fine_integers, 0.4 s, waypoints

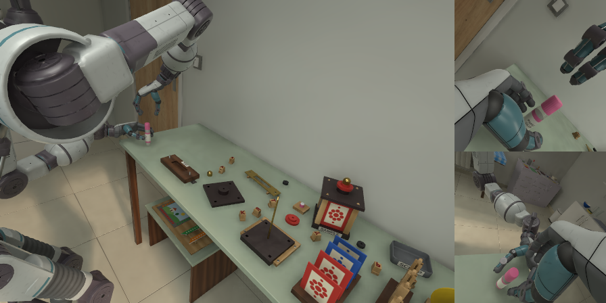R 656 185 185, 0 0 -100, -59 81 0, 58, tips 22 19 153, 33 97 155, 9 97 154. L 637 189 57, 16 -97 -17, -99 -17 1, 52, tips 22 -21 153, 33 -95 154, 9 -94 154. Base. Camera -214 -753 649, 78 41 -47, 51 -86 10
65638,18537,18541,9695,-29867,-43,5767,2152,1878,15319,3340,9667,15464,903,9703,15448,63720,18889,5708,14739,-12347,12269,5229,2151,-2147,15348,3348,-9453,15449,926,-9380,15441,0,0,0

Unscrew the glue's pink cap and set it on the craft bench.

65567,18617,18521,9701,-29951,-35,5762,2161,1720,15349,3341,9756,15464,904,9759,15450,63720,18893,5712,14805,-12263,12264,4120,2151,-2747,15348,3348,-8953,15449,926,-8880,15441,-7,1,0
